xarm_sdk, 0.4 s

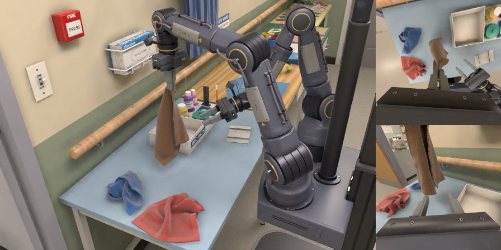R 443 31 198, 69 64 -34, 68 -73 0, 48. L 503 151 376, 0 0 -100, -18 -98 1, 4. Base. Camera -128 1002 830, 48 -72 -50, -84 -53 -4
right.set_servo_cartesian([443.4, 30.9, 197.6, 179.9, -69.9, 43.3])
right.set_gripper_position(368)
left.set_servo_cartesian([502.9, 150.8, 376.5, 179.7, 0.1, -10.2])
left.set_gripper_position(29)
base.move(0.0, 0.0, 0.0)

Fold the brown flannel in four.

right.set_servo_cartesian([443.3, 30.9, 197.6, 180.0, -70.1, 43.1])
left.set_servo_cartesian([502.9, 150.9, 376.6, 179.7, 0.0, -10.0])
left.set_gripper_position(0)
